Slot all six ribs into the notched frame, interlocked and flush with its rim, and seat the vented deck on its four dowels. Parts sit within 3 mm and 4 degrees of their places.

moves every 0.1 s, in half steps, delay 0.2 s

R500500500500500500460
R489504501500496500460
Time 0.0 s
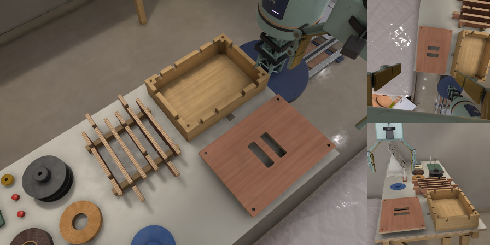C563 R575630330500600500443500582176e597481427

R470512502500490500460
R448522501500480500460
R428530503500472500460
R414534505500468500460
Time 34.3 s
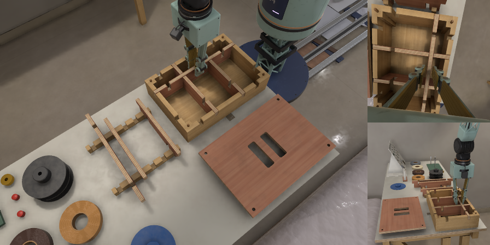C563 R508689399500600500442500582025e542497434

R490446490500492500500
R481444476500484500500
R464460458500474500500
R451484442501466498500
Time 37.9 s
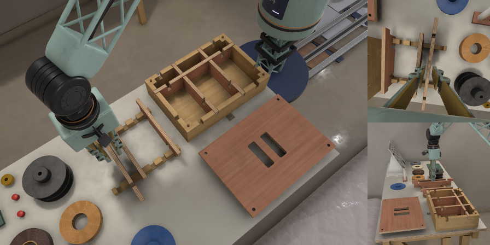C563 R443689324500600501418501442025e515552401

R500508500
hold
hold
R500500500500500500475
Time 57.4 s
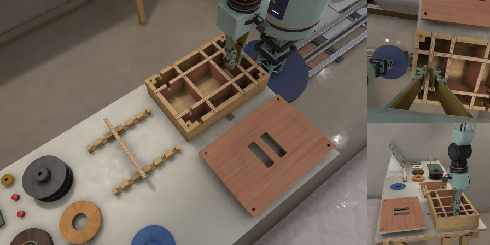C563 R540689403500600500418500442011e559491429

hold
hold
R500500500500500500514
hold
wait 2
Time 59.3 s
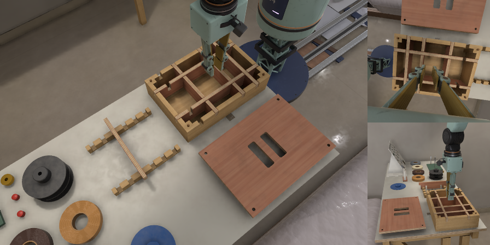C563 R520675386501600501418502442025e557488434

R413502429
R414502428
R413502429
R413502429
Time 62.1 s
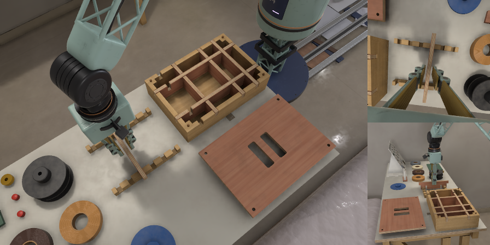C563 R451692330500600500418500442025e518544403

R500500500500500500475
hold
hold
hold
hold
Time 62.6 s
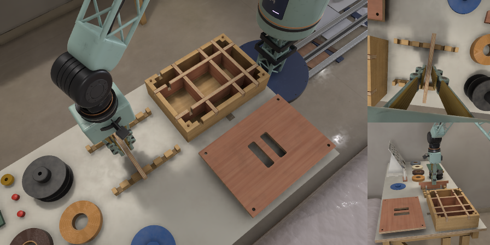C563 R451692330500600500418500442013e518544403

hold
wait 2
R500484500
R500466500
R500440500
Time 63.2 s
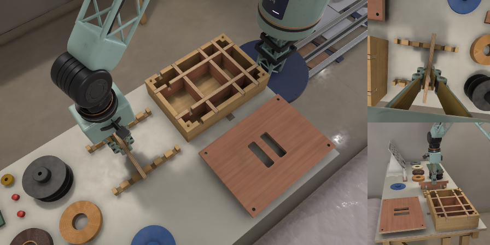C563 R451692330500600500418500442011e518544403

R502422501
R510408510
R522410520
R546436542
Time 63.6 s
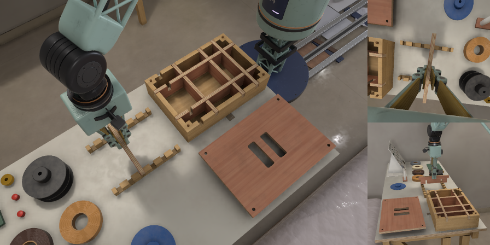C563 R451678330500600499418499442011e521537406

R565466563
R574486573
R577494576
R579498574
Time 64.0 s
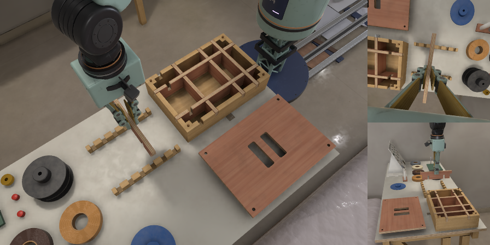C563 R462666341498600498418498442011e529520414

R577500573
R576500575
R571504571
R562512560
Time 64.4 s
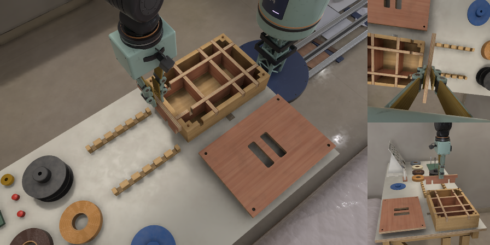C563 R480665357498600498418497442011e539505424

R549522548
R529526528
R511526512
R503520503
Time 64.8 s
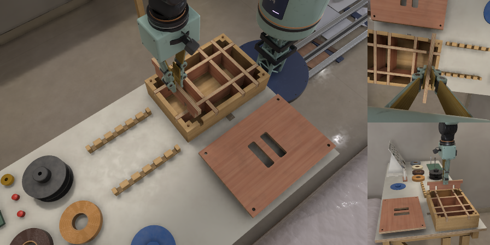C563 R492669369499600499418498442011e545497430

R502514501
hold
R500502500
hold
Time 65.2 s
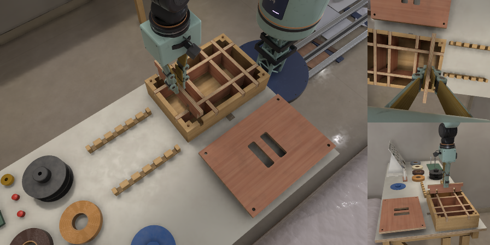C563 R493673370500600500418500442011e544499428

hold
R500502500
R500506500
R500510500
R498510499
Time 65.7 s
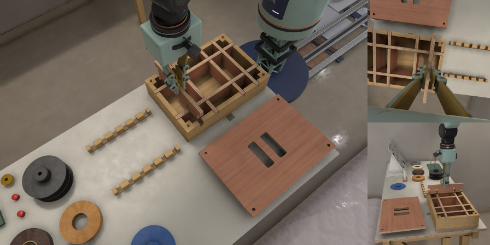C563 R493673370500600500418500442011e544499428

R498510499
R500510500
R500512500
R500512500
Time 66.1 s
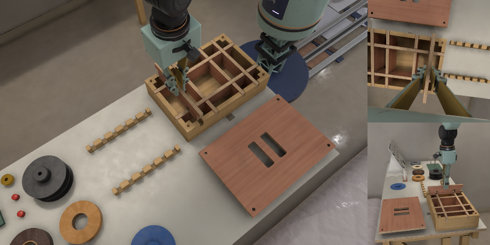C563 R493675370500600500418500442011e543500427

R500512500
R502510501
R500510500
R500510500
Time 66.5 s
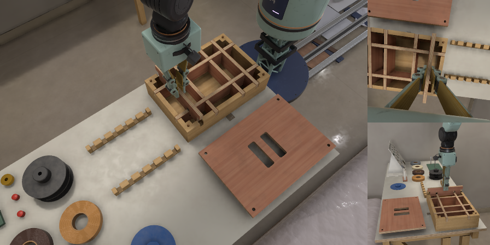C563 R493678370500600500418500442011e542502426

R500510500
R500510500
R500510500
R500510500
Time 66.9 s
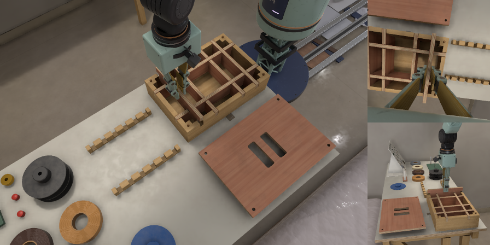C563 R493681370500600500418500442011e541503425

R500510500
R500510500
R500512500
R500512500
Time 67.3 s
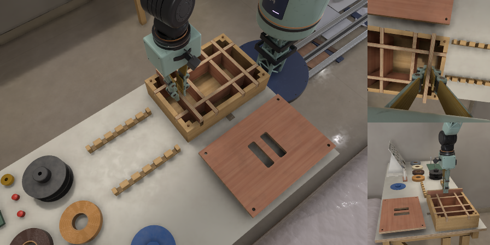C563 R493683370500600500418500442011e540504424

R500510500
R500508500
R500510500
R500512500
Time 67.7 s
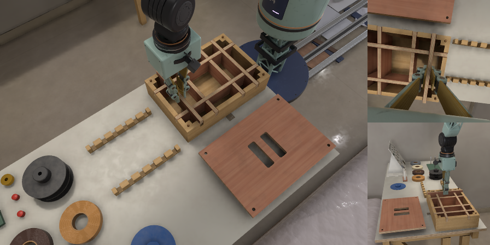C563 R493685370500600500418500442011e539506423

R500510500
R500510500
R500508500
hold
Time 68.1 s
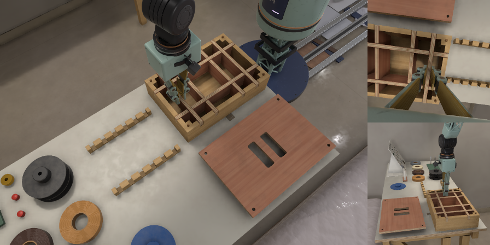C563 R493688370500600500418500442011e538507422

R500502500
hold
hold
R500500500
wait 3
R500500500500500500514
hold
hold
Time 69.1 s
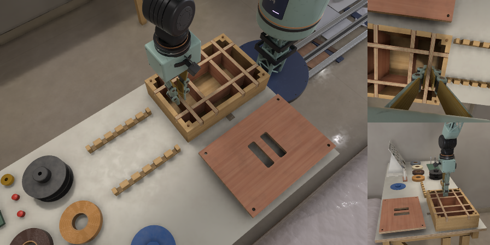C563 R493688370500600500418500442011e538508421

hold
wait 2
R500498500
R500482500
R503464500500500500511
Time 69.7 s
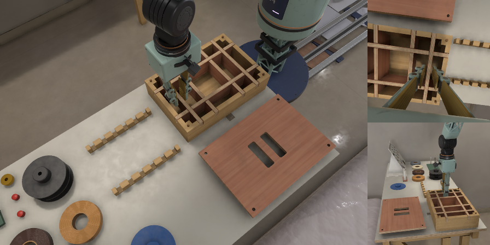C563 R493689370500600500418500442025e538508421

R513446493
R529442480
R556458463
R576482448
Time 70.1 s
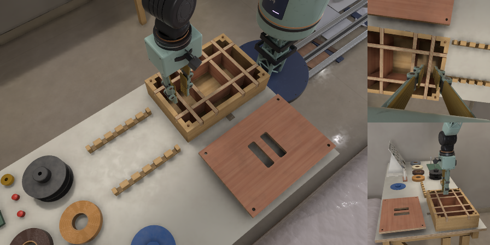C563 R494681369500600499418500442036e541503424

R586498441
R588500443
R588500443
R588500443500498497500
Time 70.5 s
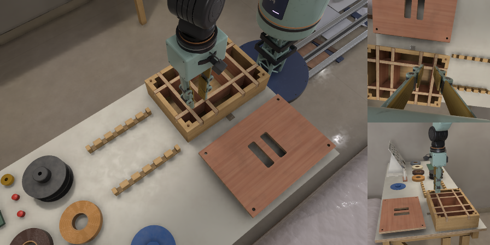C563 R509676359499600500418499443036e553500420

R588500443
R586500441
R588502440
R588502443497498497500
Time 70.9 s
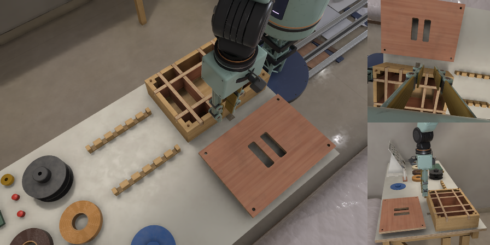C563 R529675346499600501419500442036e565500412

R588506443
R584512444
R566534453
R546550468
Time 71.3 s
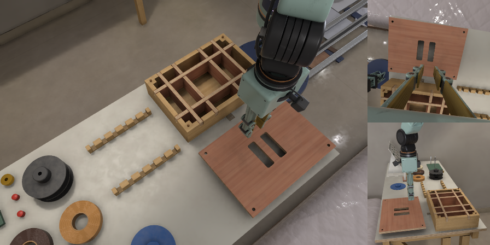C563 R548676334499600501419499441036e576502405

R523556485
R507546495
R499532502
R497518500
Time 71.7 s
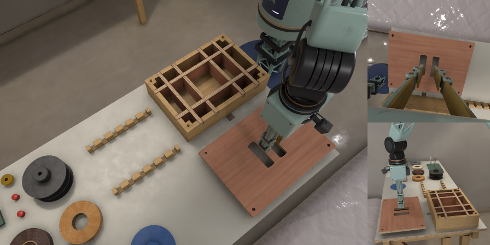C563 R559685326499600501419500441036e581509396

R499508502
hold
hold
hold
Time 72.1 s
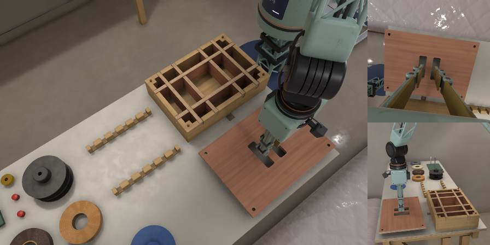C563 R559690326500600500419500441036e580511394

R500512500
R500526500
R500534500
R500532500
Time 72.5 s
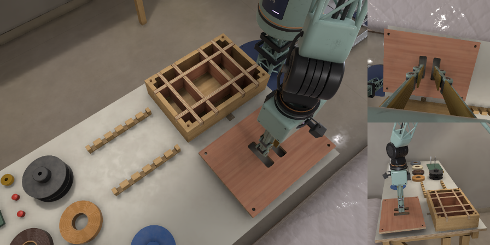C563 R559692326500600500419500441036e580512394

R500524500
R500518500
hold
hold
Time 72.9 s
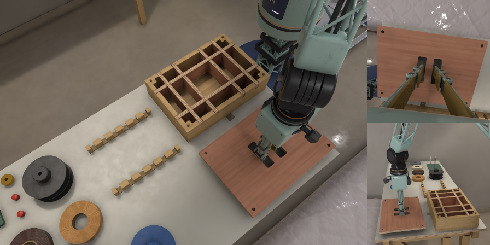C563 R559698326500600500419500441036e579516390

hold
R500500500500500500464
hold
hold
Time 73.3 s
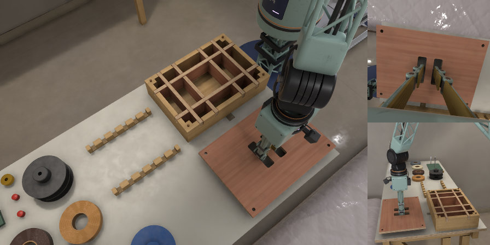C563 R559699326500600500419500441036e578516390

hold
hold
hold
hold
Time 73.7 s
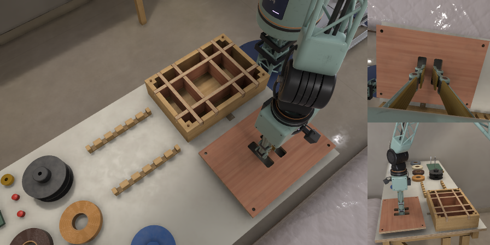C563 R559699326500600500419500441023e578517390

hold
R500484500
R500466500
R500438500
R499418502
R488414518
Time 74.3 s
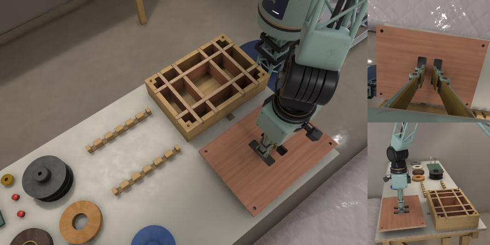C563 R559694326500600500419500441023e579514391

R473428537
R456458560
R445484577
R442498581
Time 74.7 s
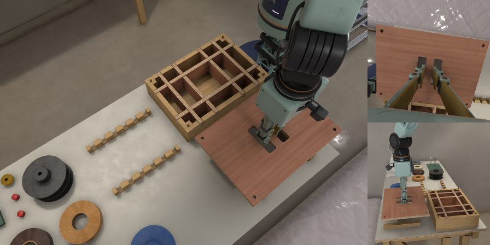C563 R555678332500600499419499441023e580503402

R442498584
R442496584504502501500
R440496583
R442496581
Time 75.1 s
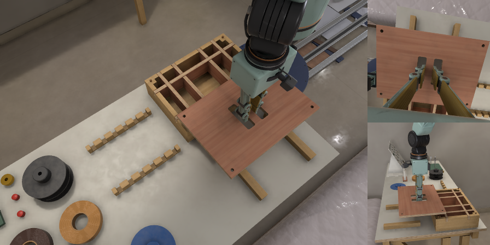C563 R542678350501600498419499441023e572497412

R442496581
R440498583503502503500
R443498583
R448498576
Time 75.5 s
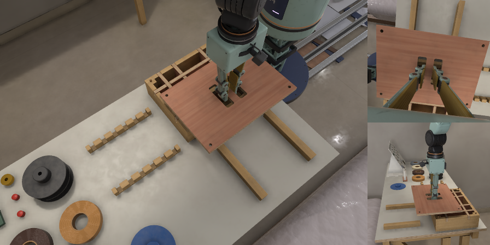C563 R529678368501600498419500441023e563493422

R454502566504502501500
R466510545
R479514526
R490512512
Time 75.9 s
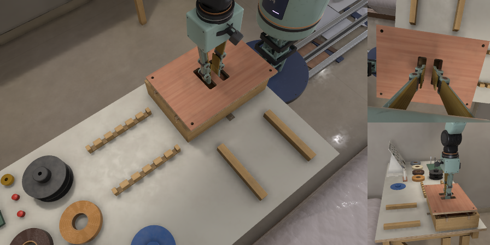C563 R518678384501600498418500442023e555491431

R497508503
R501504498
hold
hold
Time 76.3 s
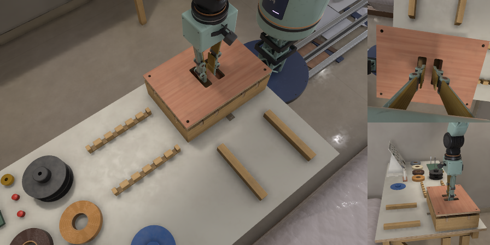C563 R516681387500600500418500443023e552493431

hold
R500498500
R500504500
R500508500
R500508500
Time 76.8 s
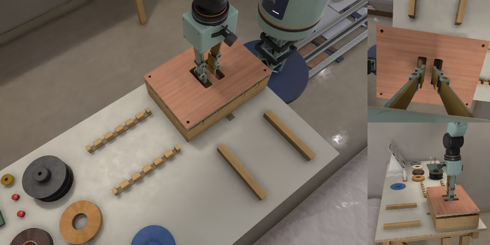C563 R516682386500600500418500443023e552493430

R502508501
R500508500
R500504500
R500500500
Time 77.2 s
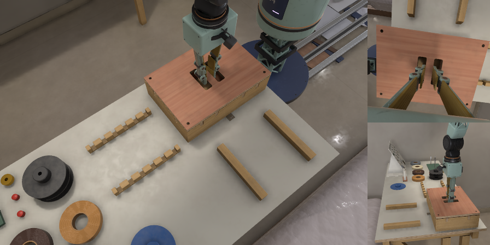C563 R516685387500600500418500443023e550495429

R500502500
hold
hold
R500496500
hold
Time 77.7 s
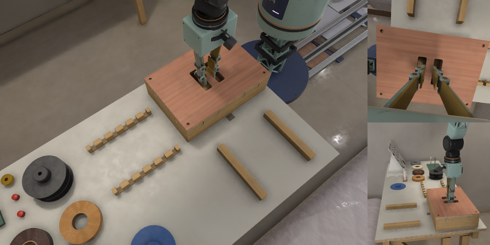C563 R516685387500600500418500442023e550495428

hold
hold
R500500500500500500513
hold
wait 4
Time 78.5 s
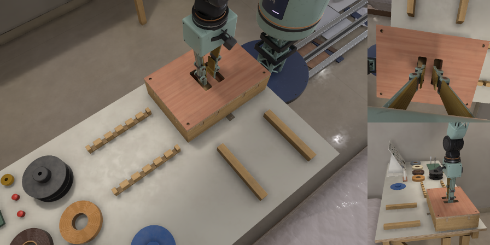C563 R516685387500600500418500443023e550495428

hold
hold
R500496500
R500482500
